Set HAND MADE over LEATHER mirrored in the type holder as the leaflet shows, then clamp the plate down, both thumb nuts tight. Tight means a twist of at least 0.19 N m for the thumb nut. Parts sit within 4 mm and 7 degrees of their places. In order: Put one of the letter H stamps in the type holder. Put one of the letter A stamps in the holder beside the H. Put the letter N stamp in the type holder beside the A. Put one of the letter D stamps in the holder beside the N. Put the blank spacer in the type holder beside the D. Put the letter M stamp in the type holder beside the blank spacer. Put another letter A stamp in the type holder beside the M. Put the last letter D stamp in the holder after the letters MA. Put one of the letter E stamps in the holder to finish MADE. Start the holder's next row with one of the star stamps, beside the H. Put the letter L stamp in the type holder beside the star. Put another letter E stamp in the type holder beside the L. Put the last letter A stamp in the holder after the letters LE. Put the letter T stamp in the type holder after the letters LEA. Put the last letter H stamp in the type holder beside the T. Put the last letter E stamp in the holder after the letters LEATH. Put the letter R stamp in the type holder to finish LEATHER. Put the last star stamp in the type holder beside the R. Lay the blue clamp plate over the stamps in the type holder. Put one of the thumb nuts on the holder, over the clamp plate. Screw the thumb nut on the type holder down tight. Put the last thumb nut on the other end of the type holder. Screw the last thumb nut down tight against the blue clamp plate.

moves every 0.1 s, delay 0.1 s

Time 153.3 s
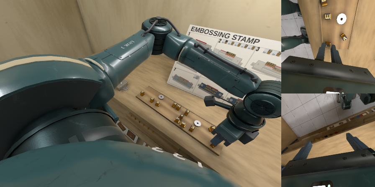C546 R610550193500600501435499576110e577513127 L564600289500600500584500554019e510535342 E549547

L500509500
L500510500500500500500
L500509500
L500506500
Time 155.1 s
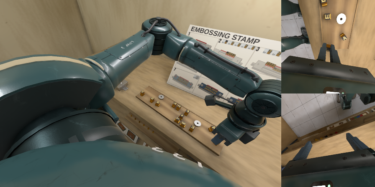C546 R610550193500600501435499576110e577513127 L564598289500600500585500553013e510534342 E549547

L482489516500498500500
L474496523500498500500
L465499531500497500500
L457500538500496501500
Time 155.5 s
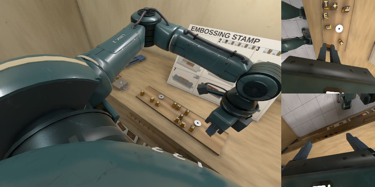C546 R610549193500600501435499576110e577513127 L557592296500600500584500555013e501530347 E549547

L452500542500496501500e436499519
L450500543500496501500
L449500543500496500500
L449500543500496500500
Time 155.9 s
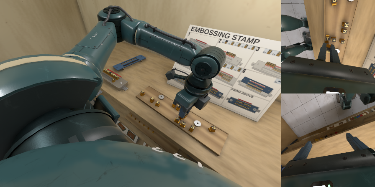C546 R610550193500600501435499576110e577513127 L537593313500600500580500560013e474531355 E549547

L449500543500495501500
L449500543500495501500
L449501542500496501500
L448501542500496501500
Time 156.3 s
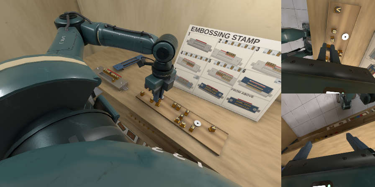C546 R610550193500600501435499576110e577513127 L515593332501600499576500565013e441535351 E549547

L448500542501496501500
L447500542501496501500
L447500542500496500500
L448500541500495500500e469508470
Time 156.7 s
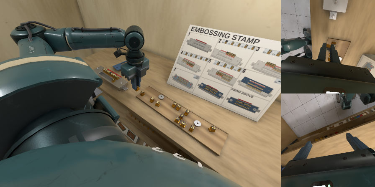C546 R610550193500600501435499576110e577513127 L492593350500600499572500570013e417538338 E549547

L449501540501495501500e476509474
L452502537501496501500e483508480
L459506532500497501500
L467509525500498501500
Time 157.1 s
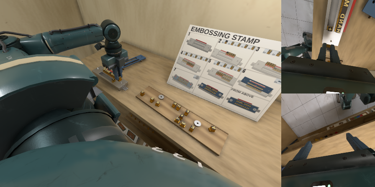C546 R610550193500600501435499576110e577513127 L470593367500600500567500574013e406542327 E549547

L478508518501498500500
L487506511
L494503505
hold
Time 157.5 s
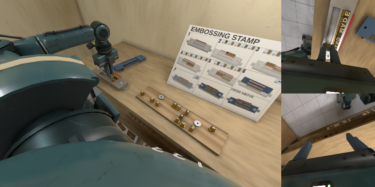C546 R610550193500600501434499576110e577513127 L459597375500600500565500576013e404542324 E549547

hold
hold
L500501500
L501504500
L501506500
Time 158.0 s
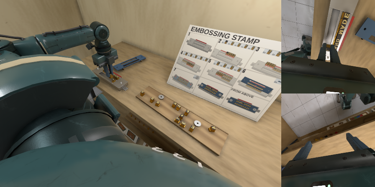C546 R610550193500600501434499576110e577513127 L459597375500600500565500576013e404542324 E549547

L500506500
L500505500
L500505500
L500506500
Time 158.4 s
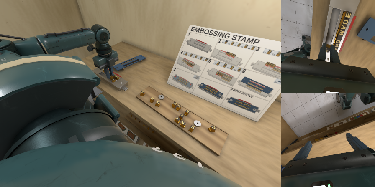C546 R610550193500600501434499576110e577513127 L459600375500600500565500576013e404542324 E549547

L500506500
L500505500
L501505500
L502504499
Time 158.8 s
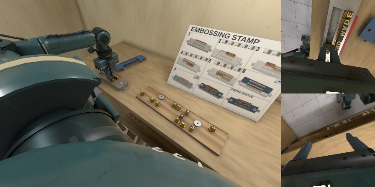C546 R610550193500600501434499576110e577513127 L459602375500600500565500576013e404542324 E549547

L502503498
hold
L500501499
hold
hold
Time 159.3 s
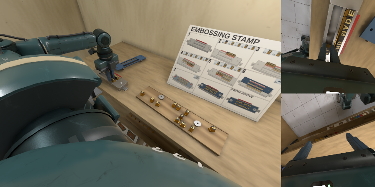C546 R610550193500600501435499576110e577513127 L460603375500600500565500576013e404542324 E549547

L501500500499500500510
L501500500499500500506
hold
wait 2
L500494500
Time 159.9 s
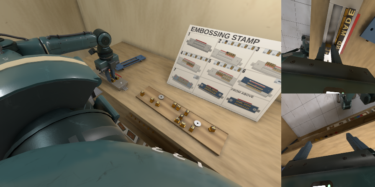C546 R610550193500600501434499576110e577513127 L460603375500600499565501576019e404541324 E549547

L500487500
L503484497
L507485495
L514490490
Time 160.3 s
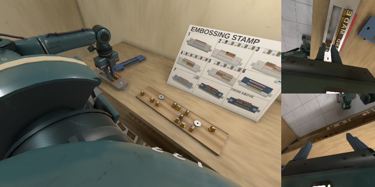C546 R610550193500600501435499576110e577513127 L460599374500600499565500576019e404541324 E549547

L521495484
L530499477
L538500471
L545500465500500500500
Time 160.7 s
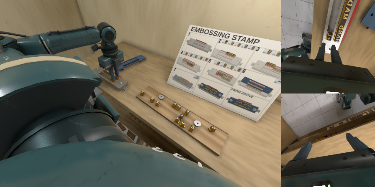C546 R610550193500600501434499576110e577513127 L469596367500600499565500576019e406541327 E549547

L550500461
L552500460
L552500459
Re500500500 L552500459e547493532
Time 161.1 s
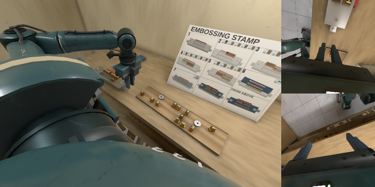C546 R610550193500600501434499576110e577513127 L490596351500600500565500576019e416539337 E549547

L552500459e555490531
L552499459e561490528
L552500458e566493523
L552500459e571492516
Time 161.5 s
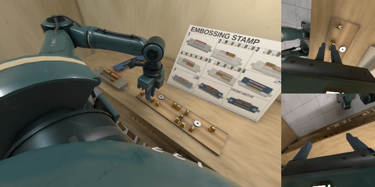C546 R610550193500600501435499576110e577513127 L513596333499600500565501576019e440535351 E549547

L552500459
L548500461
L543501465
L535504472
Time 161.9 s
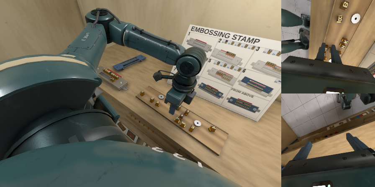C546 R610550193500600501435499576110e577513127 L534596315499600500565501576019e471532355 E549547

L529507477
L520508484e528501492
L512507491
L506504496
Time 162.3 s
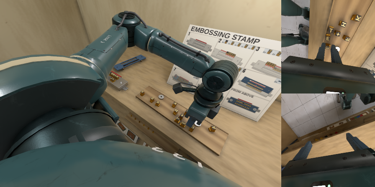C546 R610550193500600501434499576110e577513127 L547599305499600499565501576019e489533352 E549547

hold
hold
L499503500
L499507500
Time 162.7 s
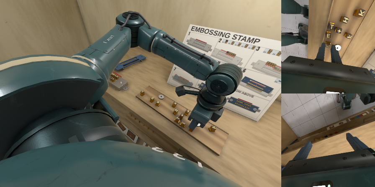C546 R610549193500600501435499576110e577513127 L549600304500600499565501576019e491533351 E549547

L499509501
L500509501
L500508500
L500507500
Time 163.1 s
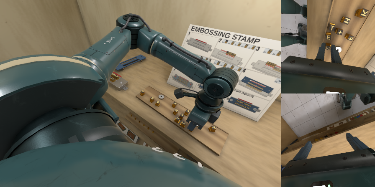C546 R610549193500600501435499576110e577513127 L548603304500600499565501576019e491535351 E549547

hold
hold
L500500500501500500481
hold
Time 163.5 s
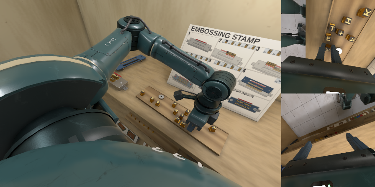C546 R610549193500600501435499576110e577513127 L548605304500600499565501576019e491536351 E549547

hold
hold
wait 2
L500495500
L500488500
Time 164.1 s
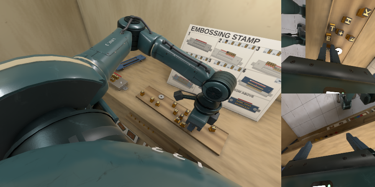C546 R610549193500600501435499576110e577513127 L548605304500600500565500576013e491536351 E549547

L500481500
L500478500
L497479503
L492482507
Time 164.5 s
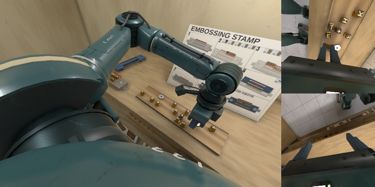C546 R610549193500600501435499576110e577513127 L548598304500600500565500576013e491533351 E549547

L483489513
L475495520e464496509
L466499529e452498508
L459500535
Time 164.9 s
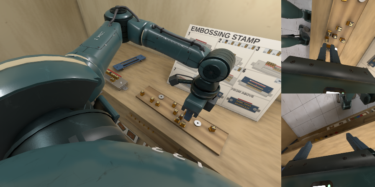C546 R610550193499600501435499576110e577513127 L541592309500600500565500576013e481530354 E549547

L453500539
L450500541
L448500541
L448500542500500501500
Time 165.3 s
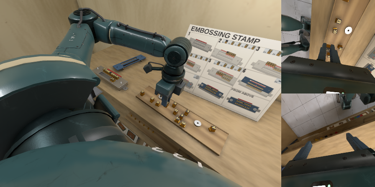C546 R610549193500600501435499576110e577513127 L522592326501600500565500576013e452533354 E549547

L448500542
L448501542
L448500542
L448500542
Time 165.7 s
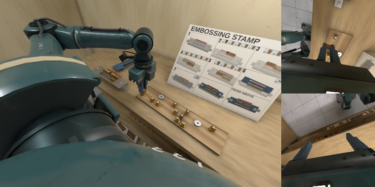C546 R610550193500600501435499576110e577513127 L499593344500600500565500576013e424537343 E549547

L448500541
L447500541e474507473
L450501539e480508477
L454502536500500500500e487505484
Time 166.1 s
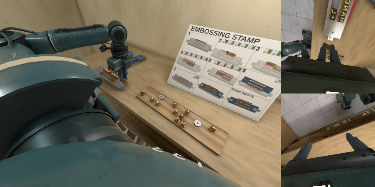C546 R610550193500600501434499576110e577513127 L476592362500600500565500576013e408540329 E549547

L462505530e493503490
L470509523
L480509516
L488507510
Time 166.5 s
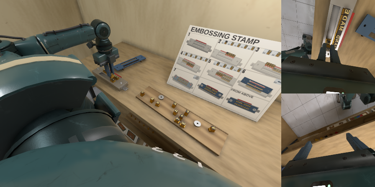C546 R610550193500600501434499576110e577513127 L459595375501600499565500576013e404543324 E549547

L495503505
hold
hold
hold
